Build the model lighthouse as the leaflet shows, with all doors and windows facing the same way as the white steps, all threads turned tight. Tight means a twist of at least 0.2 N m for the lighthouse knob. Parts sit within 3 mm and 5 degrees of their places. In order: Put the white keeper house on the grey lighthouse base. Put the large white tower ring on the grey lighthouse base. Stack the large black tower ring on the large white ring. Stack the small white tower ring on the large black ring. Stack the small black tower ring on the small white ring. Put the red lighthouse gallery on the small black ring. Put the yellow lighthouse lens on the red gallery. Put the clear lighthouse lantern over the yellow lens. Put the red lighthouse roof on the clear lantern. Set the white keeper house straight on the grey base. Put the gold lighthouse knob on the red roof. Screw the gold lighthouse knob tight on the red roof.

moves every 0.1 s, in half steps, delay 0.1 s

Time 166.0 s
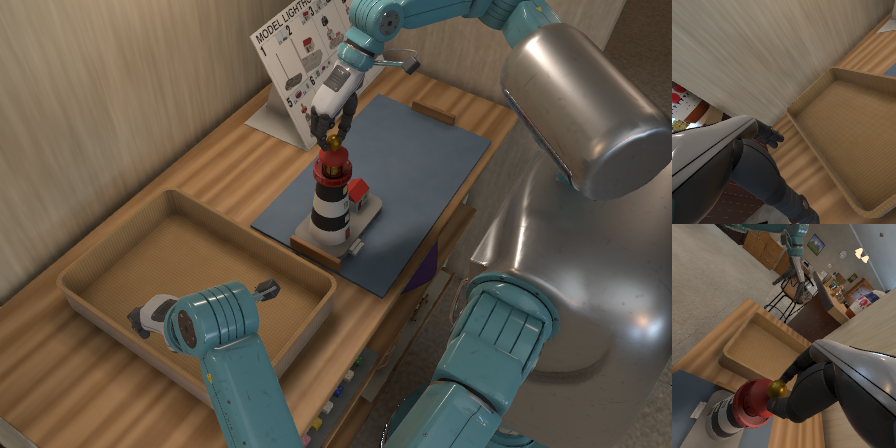C551 R506675443502600500427501432014t515527625i515567625m506544570e582633497 L455683343500600500585500447096t515512623i521394624m504394625e510665273

Rt493498500i506502500
Rt486503500i512497500
Rt484507500i515493500
Rt489509500i511492500
Rt497509499i503492499
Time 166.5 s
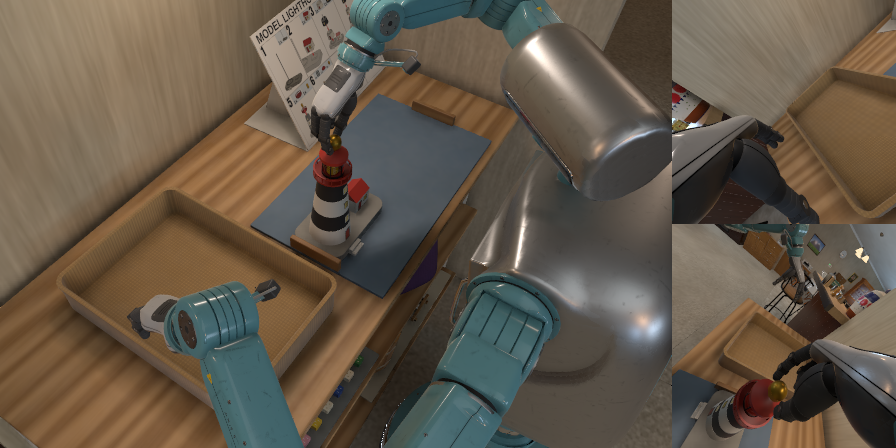C551 R506675442502600500427501432009t498530625i531564626m506544570e582633497 L455683343500600500585500447096t515512623i521394624m504394625e510665273

Rt505510499i496491498
Rt508510499i494490498
Rt508505500i495493498
Rt508504500
Rt509503500i495494498
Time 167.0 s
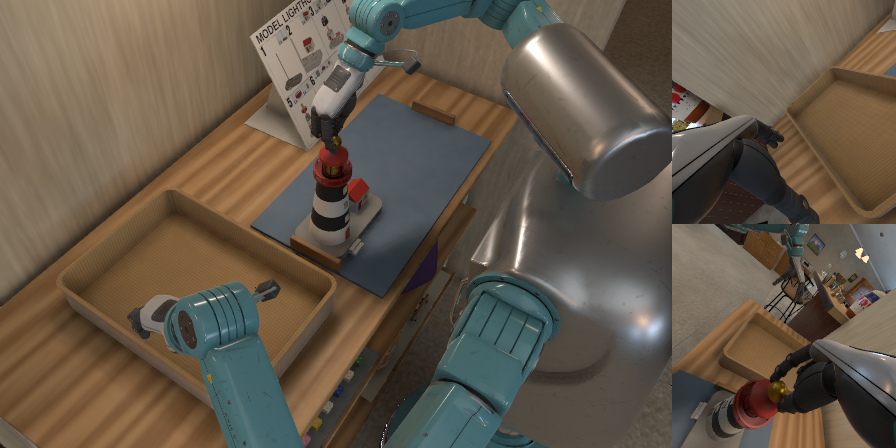C551 R506675442502600500427501432001t501536624i529560626m506544570e582633497 L455683343500600500585500447096t515512623i521394624m504394625e510665273

Rt510504499i494495498
Rt511504498i493495497
Rt511505498i493494497
Rt511507497i493493497
Rt510508498i494492498
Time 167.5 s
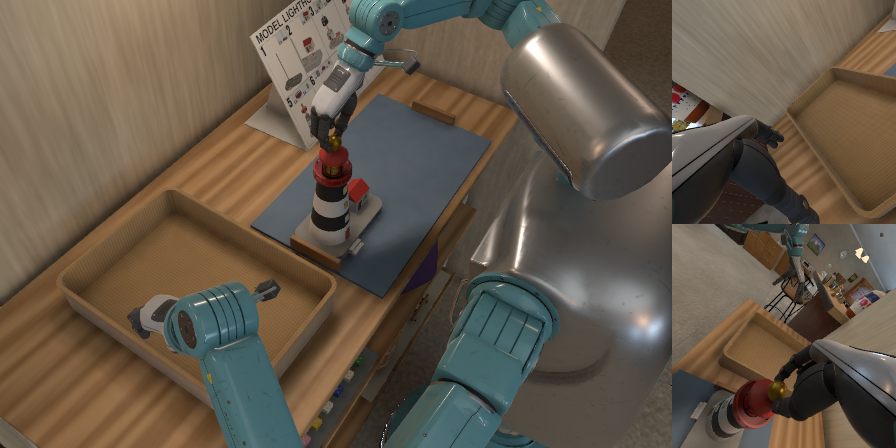C551 R506675443502600500427501432009t509530625i519565625m506544570e582633497 L455683343500600500585500447096t515512623i521394624m504394625e510665273

Rt509509498
Rt504499500i498501500
Rt502496500i499504500
Rt501495500i499505500
Rt496497500i504503500
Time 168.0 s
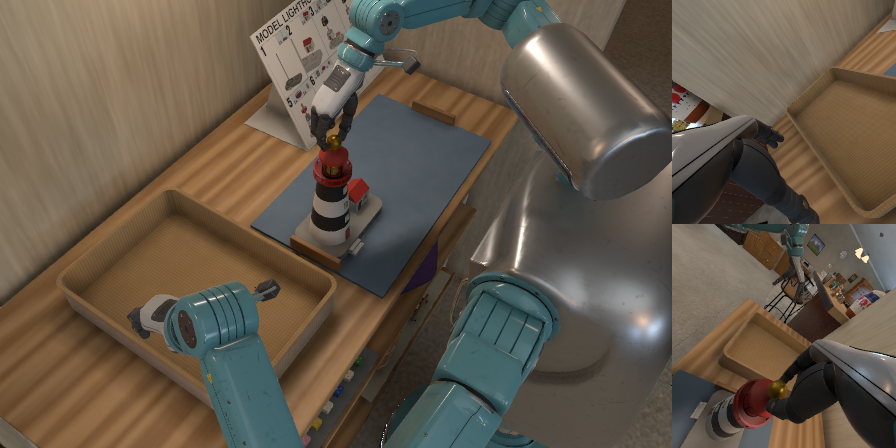C551 R506675442502600500427501432015t515526625i514569626m506544570e582633497 L455683343500600500585500447096t515512623i521394624m504394625e510665273

Rt489501500i511499500
Rt484506500i515494500
Rt486509500i514492500
Rt494509499i506492499
Rt503510499i499491498
